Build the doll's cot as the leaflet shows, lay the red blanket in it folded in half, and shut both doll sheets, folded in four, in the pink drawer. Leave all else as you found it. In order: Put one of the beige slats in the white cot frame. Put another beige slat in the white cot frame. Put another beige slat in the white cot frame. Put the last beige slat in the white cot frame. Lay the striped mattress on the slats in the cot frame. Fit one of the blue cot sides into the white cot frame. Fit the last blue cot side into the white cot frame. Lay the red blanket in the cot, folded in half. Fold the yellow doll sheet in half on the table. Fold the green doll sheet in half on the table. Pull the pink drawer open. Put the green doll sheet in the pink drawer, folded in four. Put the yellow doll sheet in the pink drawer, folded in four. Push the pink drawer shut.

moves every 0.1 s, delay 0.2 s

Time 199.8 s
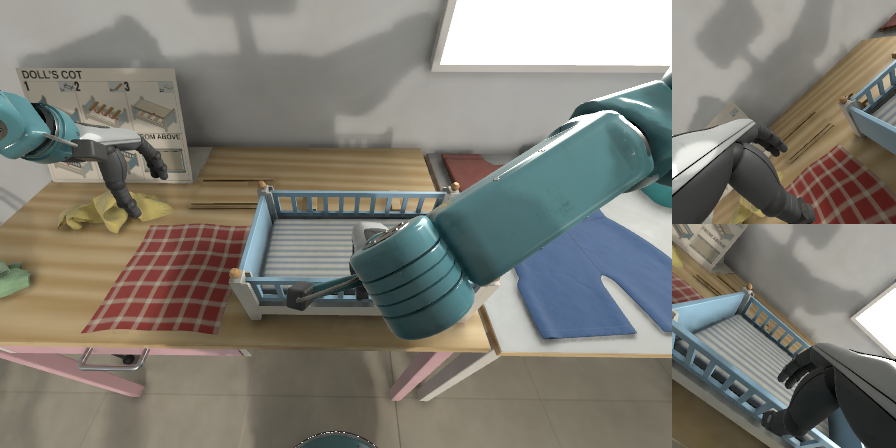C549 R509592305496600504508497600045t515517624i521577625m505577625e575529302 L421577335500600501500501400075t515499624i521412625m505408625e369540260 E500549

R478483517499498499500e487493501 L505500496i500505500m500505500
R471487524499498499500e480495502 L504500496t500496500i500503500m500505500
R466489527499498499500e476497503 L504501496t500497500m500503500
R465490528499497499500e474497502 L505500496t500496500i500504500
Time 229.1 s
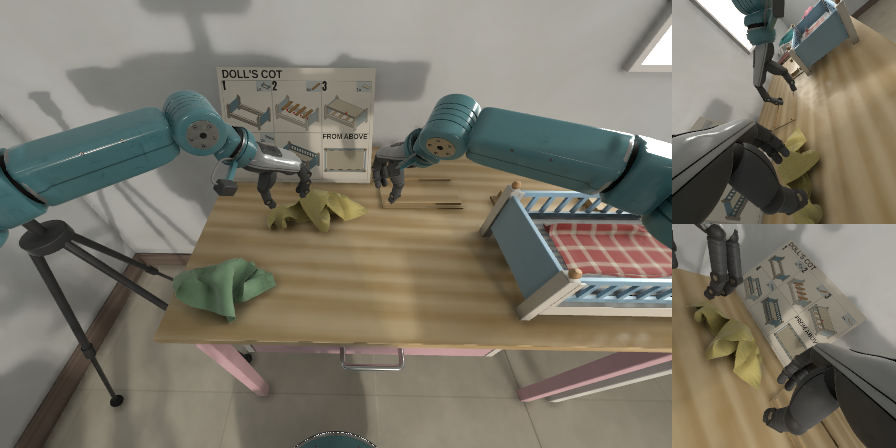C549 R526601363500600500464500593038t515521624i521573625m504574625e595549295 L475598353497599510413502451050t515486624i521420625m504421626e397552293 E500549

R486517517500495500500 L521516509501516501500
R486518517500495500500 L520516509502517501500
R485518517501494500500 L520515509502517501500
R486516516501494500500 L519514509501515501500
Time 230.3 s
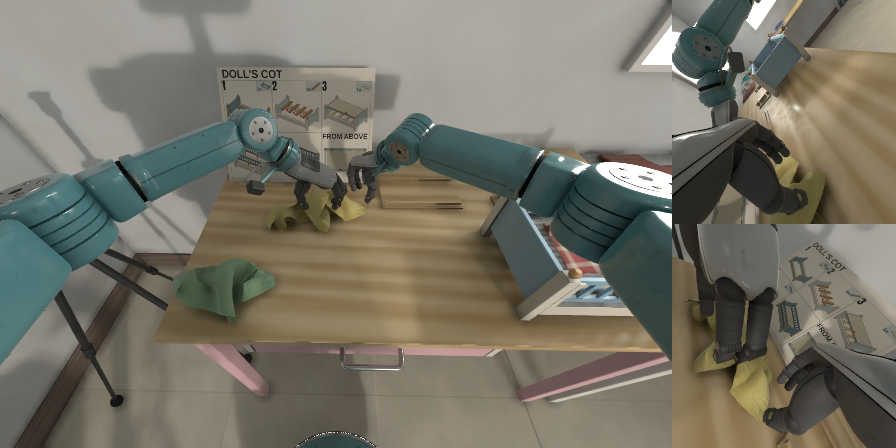C549 R516614375500600500451500587038t515521624i521573625m504574625e576557301 L491610359500599514400501492050t515486624i521420625m504421626e419560301 E500549

R498516502t500505500i500498500 L501521502
R498515502t501514497i500491498m500495499 L501521502
R498516502t500501500i500499500m500499500 L500521501
R498515503t500496500m500499500 L500520501
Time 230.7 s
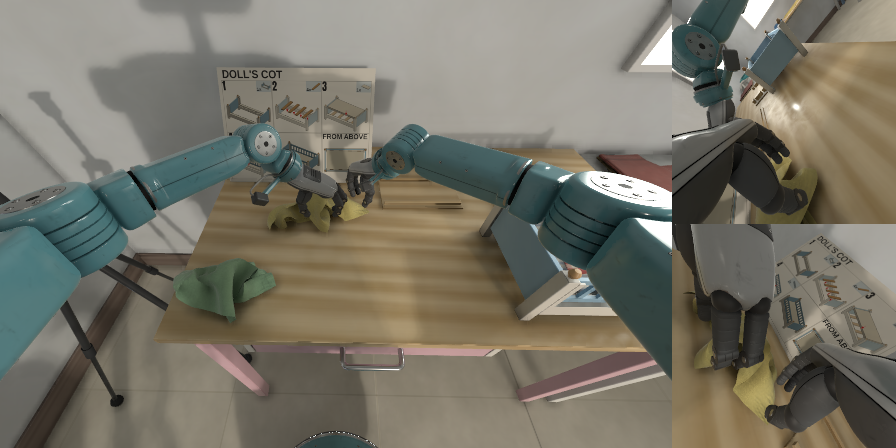C549 R515620376500600500451500587031t515525624i521571625m504572625e574559301 L491616360500599514400501492050t515486624i521420625m504421626e421562301 E500549

R499513502t499491502 L501517501
R499510501i500501501 L501513500
R499506501 L500508500
R500504500 L499505500
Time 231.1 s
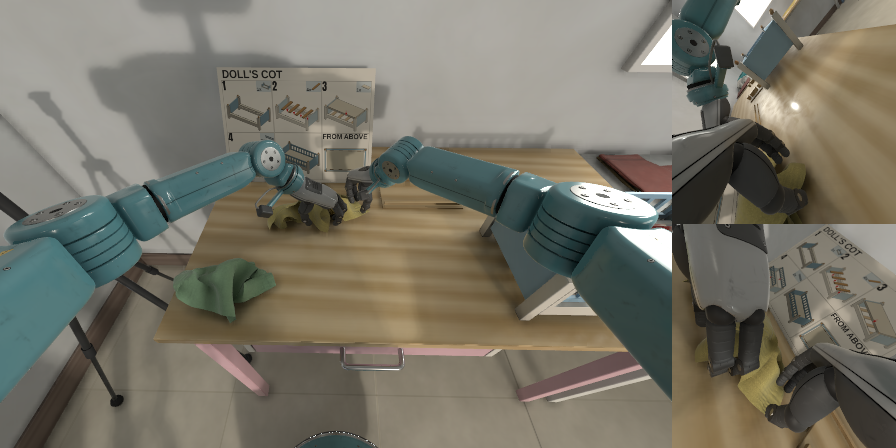C549 R514627377500600500451500587030t515525624i521570625m504570625e571563301 L491625360500599514400501492050t515486624i521420625m504421626e423567300 E500549

R500504500 L500504500
R500505500 L500504500
R500504500 L500504500
R501503500 L500503500
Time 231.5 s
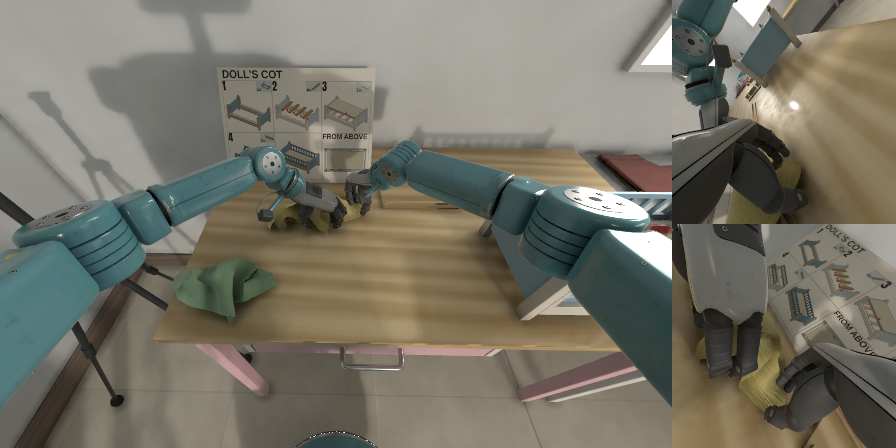C549 R514628377500600500451500587031t515524625i521570626m504570625e570564301 L491628360500599514400501492050t515486624i521420625m504421626e424568300 E500549

hold
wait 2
Rt500507500i500494500m500496501 Lt500494500i500505500m500505500
hold
Rt500507500i500494500m500495500 Li500505500m500506500
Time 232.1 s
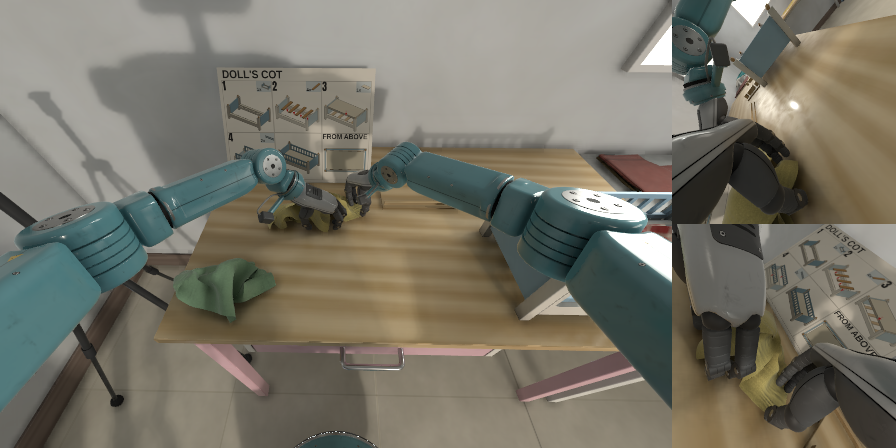C549 R514629378500600500451499587031t515524625i521569626m504570625e570565301 L491629360500599514400501492050t515486624i521420625m504421626e424569299 E500549

R501503499t500506500i500493500m500494500 Lt500496500i500505500m500506500
Rt500505500i500493500m500494500 Lt500496500i500505500m500506500
Rt500506500i500493500m500494500 L500500501i500505500m500506500
Rt500506499i500493499m500494499 Lt500496500i500505500m500506500
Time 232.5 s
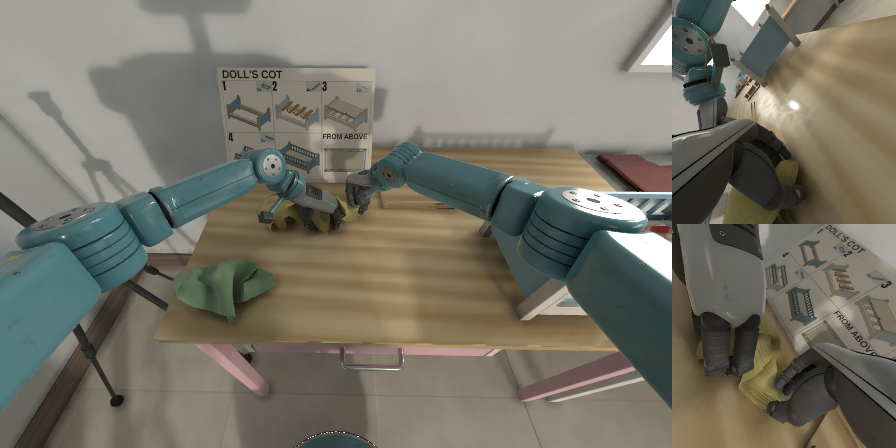C549 R514629378500600501451499587018t515531625i521563626m504565626e570565301 L491629360500599514400501492038t515480624i521426625m504427626e424569299 E500549

Rt500506499i500493499m500494499 Lt500496500i500505500m500506500
Rt500505500i500493500m500495500 Lt500496500i500505500m500506500
Rt500504500m500495500 Lt500496500i500505500m500506500
Rt500504500i500494499m500495500 Lt500495500i500505500m500506500
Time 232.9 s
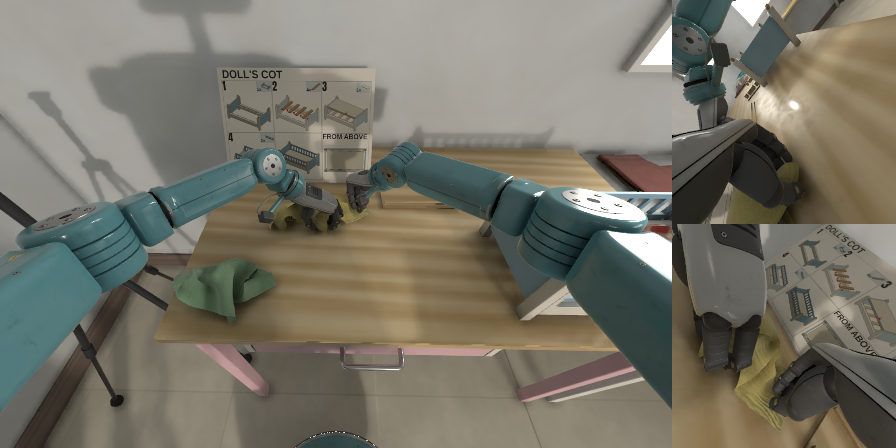C549 R514629377500600501451499587003t515538624i521555626m504557625e570565301 L491629361500599514400501492027t515476624i521433625m504435626e425569299 E500549

Rt500506500i500494498m500495500 Lt500495500i500505500m500506500
Rm500495500 Lt500495500i500506500m500506500
Rt500506500m500495500 Lt499495500i500506500m500506500
Rt501507497i499495498m500498499 Lt499495500i500506500m500506500
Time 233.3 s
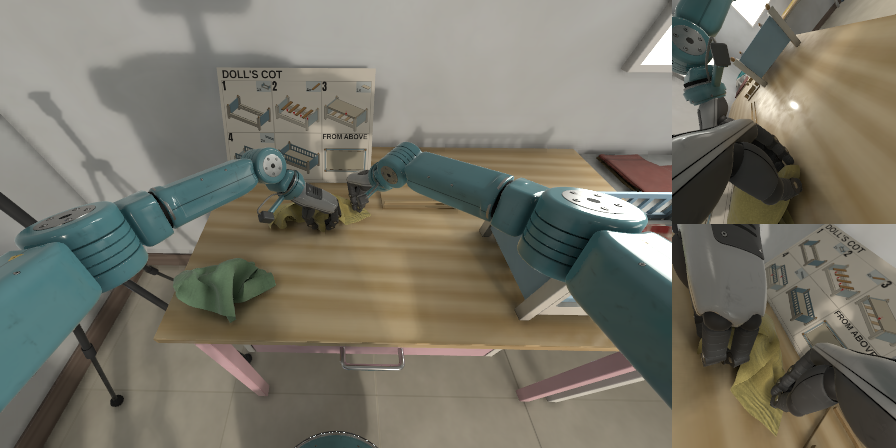C549 R514629377500600500451500587000t515541625i521550626m504551625e570565301 L491629361500599514400501492016t516471624i521439626m504442626e425569299 E500549

Rt503520492i498486494m501493496 Lt500495500i500506500m500506500
R501503500t504531486i497480490m501490494 Lt500495500i500506500m500506500
Rt505532486i497479490e500497501 Lt500494500i500507499m500505499
Rm502490495 Lt500494500i500507498
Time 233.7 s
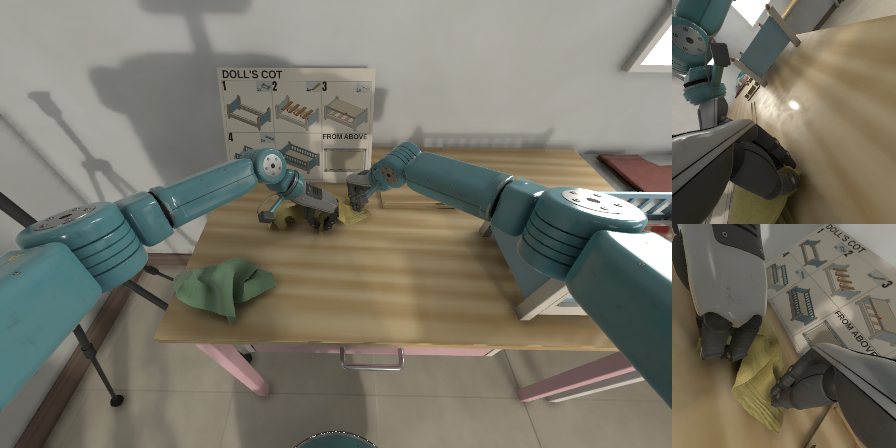C549 R514629377500600500451500587000t514543625i521549625m504548625e570564301 L491629361500599514400501492003t515465625i521445626m504449626e425569300 E500549

Rt506528487 Lt500493499
Rt506529486m503490495 Lt500494499i499503499
Lt502482494i498511496m500506497
Lt503470487i497520491m501511494
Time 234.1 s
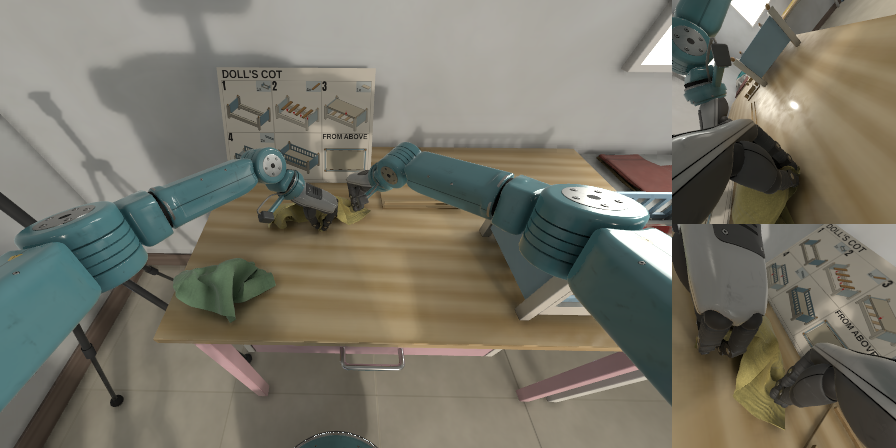C549 R514629377500600500451500587000t512547624i522547625m502548625e570564301 L491629360500599514400501492000t515463626i522449626m504452626e425569299 E500549

Lt505461479i497527486m502514492
hold
hold
hold
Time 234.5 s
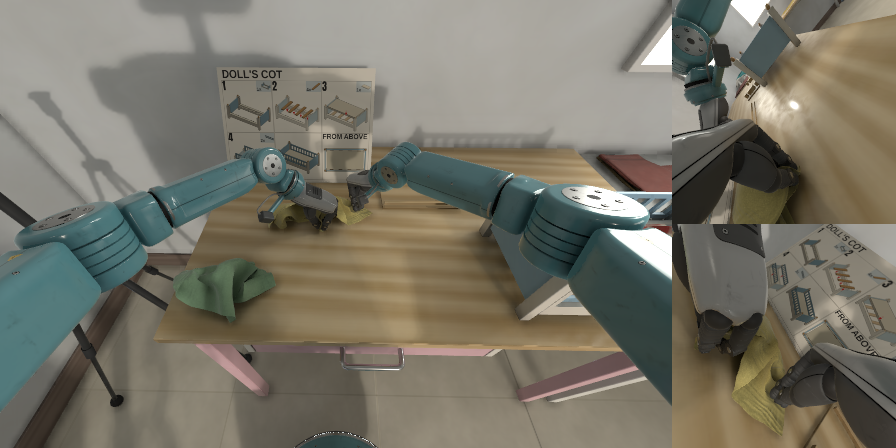C549 R514629377500600500451500587000t512547624i522547624m502548625e569563301 L491628361500599514400501492000t515461625i521450625m504454625e425569300 E500549

hold
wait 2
R501496499 L500494499
R502489498 L500487498
R502484498 L500484498
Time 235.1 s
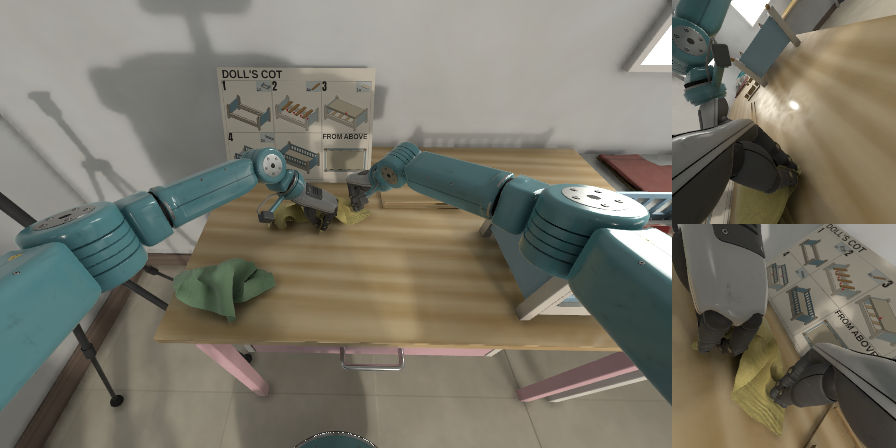C549 R514629377500600500451500587000t512547624i522547624m502548625e569563301 L491629360500599514400501492000t514461625i521451625m503454625e425569300 E500549

R502483498 L500484498
R502484498 L500485498e494490502
R502485498 L500485499
R501491498t503496500i500504501m502503500 L500491499
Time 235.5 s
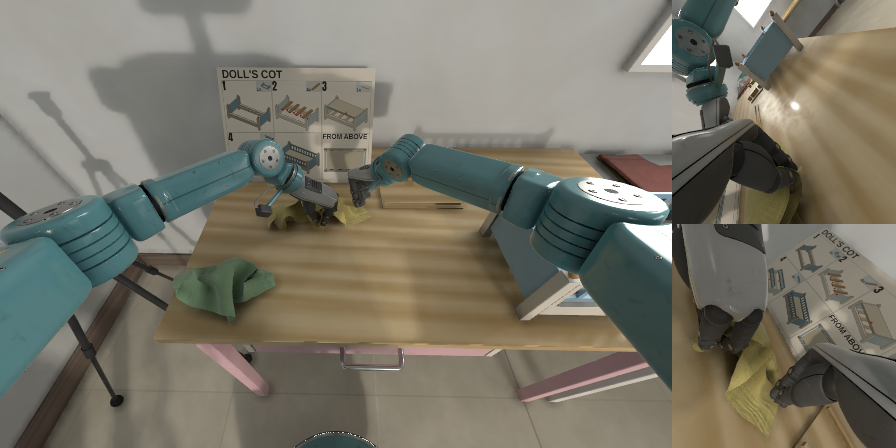C549 R515624376500600500451500587000t512548624i522547624m502548625e573561301 L491623360500599514400501492000t514461625i521451625m503454625e422566300 E500549

hold
L500500500
R500500501t502505498i499496499m500498499
Rt502509496i499494497m500497498
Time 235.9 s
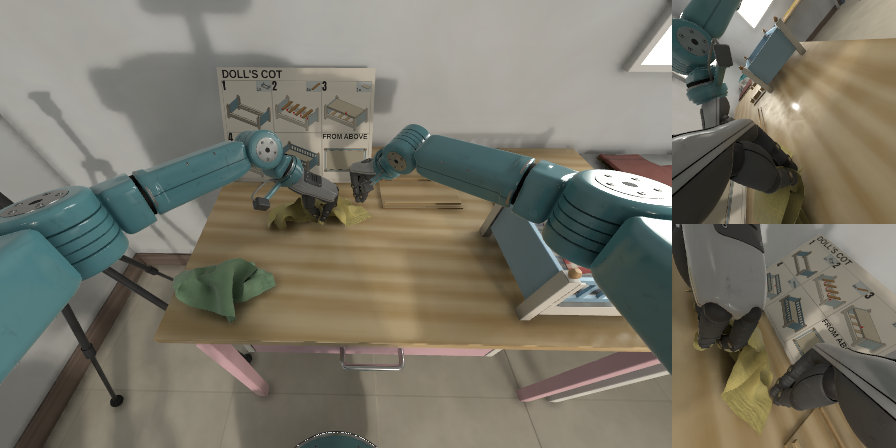C549 R516619376500600500451500587000t513545624i522550625m503550626e575559301 L491619359500599514400501492000t514461625i521451625m503454625e421563300 E500549

Rt501503499i500498499m500499500
Rt501500500i500500499m500501500
Rt501501499m500501500
Ri500499500
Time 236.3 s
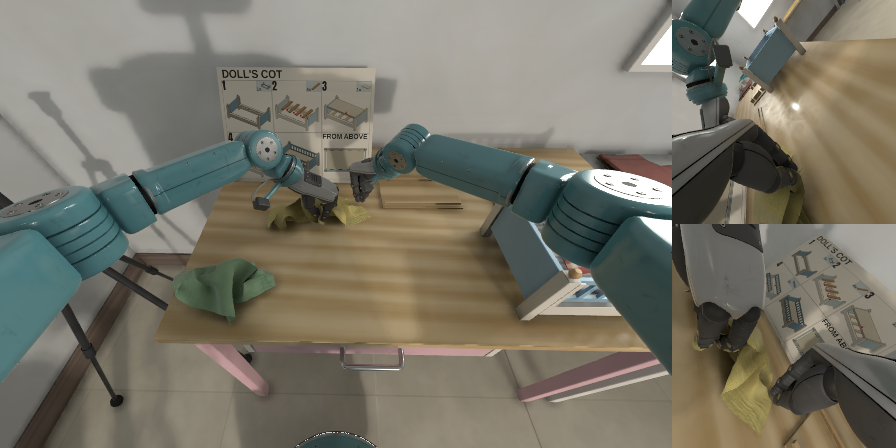C549 R516619376500600500451500587000t513545623i522550625m503550625e575559301 L491619359500599514400501492000t514461625i521451625m503454625e421563300 E500549

R501499499t501501499 L500498500
R507493495499502502500t501494500i500505501m499506501 L500485499499499500500
R515486491498504504500t500480501i502518502m499518502 L500469498
R520483489498506505500t501473501i502526501m499526501 L500460497498499500500
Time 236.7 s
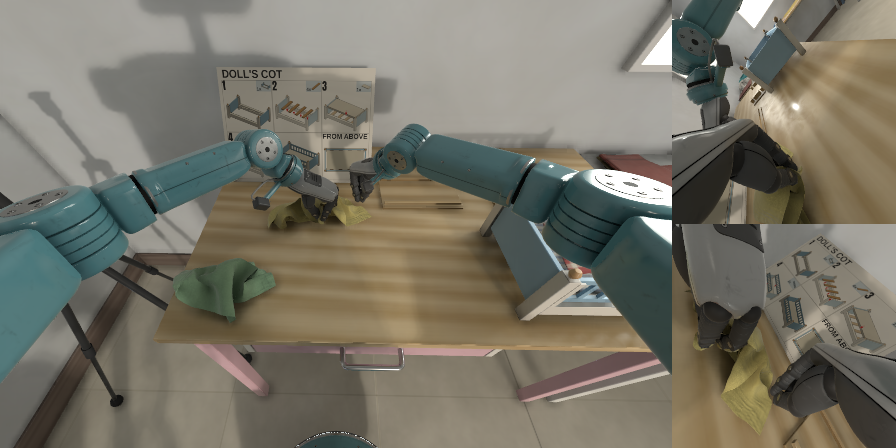C549 R516619375500600500451500587000t513544623i522551626m503551625e575559301 L491618359500599514400501492000t514461625i521451625m503454625e421563300 E500549

R521483488497506506500t500474501i500522500m501518500 L500459497498499500500
R520483488497506506500t501484500i498515499m501514499 L500460497498498500500e496477503
R519483487497506506500i498507499 L500460497498498500500
R517484486497506505500t501498500 L500459496498499500500
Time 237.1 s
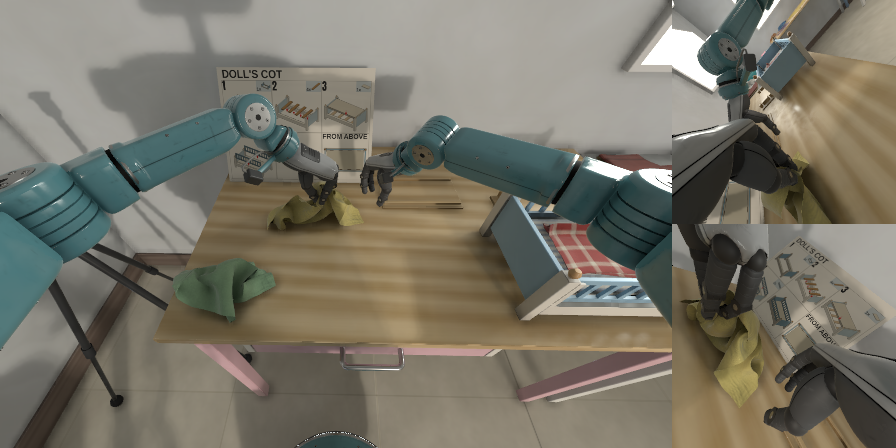C549 R524612371492600497458499591042t514518624i523575627m503575626e586557298 L491602358500599511400501490000t514461625i521451625m503454625e418556301 E500549

R515486484497506506500 L500459496498499500500
R512487483497506508500t501501500i499499499m501500499e524494487 L499461495498499500500
R510489483497507510500 L500462493497498500500
R507490482497507511500 L500464491
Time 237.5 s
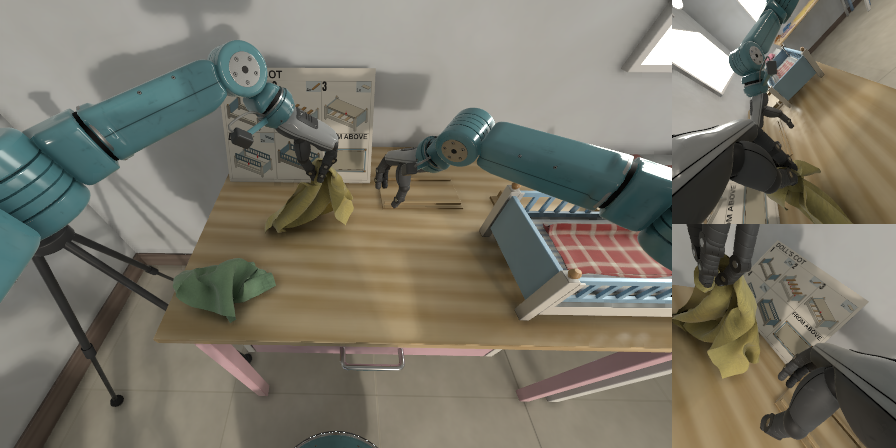C549 R530605364483598495467499594052t515513624i522580626m503580626e597555293 L491585356499600509401500488000t514461625i521451625m503454625e417547302 E500549

R506492481498507512500 L500466490498499500500e498480499
R505493479498508512500 L499467489498499500500
R504493479497508512500 L499467488498499500500
R503494478497507512500 L500468488498499499500
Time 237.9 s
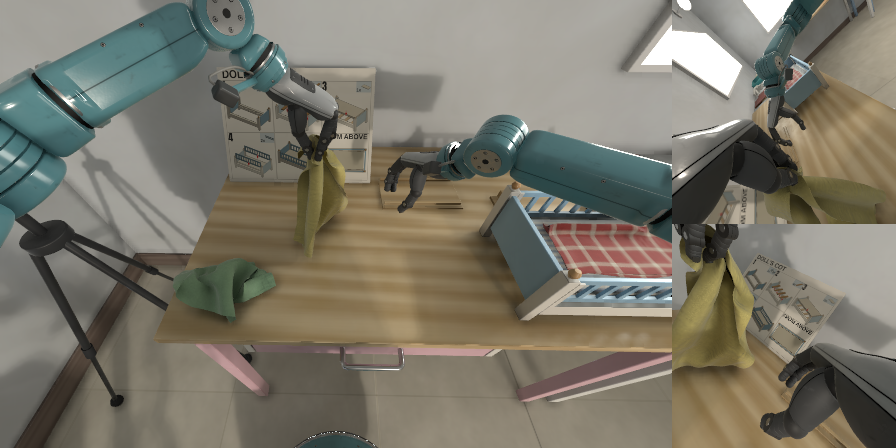C549 R532602358468595494476498597050t515514624i521579625m504580625e607554286 L491571353499600506401500486000t514461625i521451625m503454625e417540302 E500549

R503493479498507512500 L499468488498499499500
R504494478498507511500 L499468487498499500500
R504493478498508511500 L500468486498499500500
R503493478498508512500 L500468486498500500500e501481497
